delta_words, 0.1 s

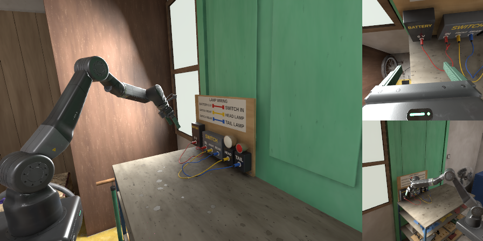R -58 251 1138, 41 89 20, 43 0 -90, 110. Base. Camera 450, -1 20 98, 100 7 0

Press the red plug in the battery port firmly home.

done
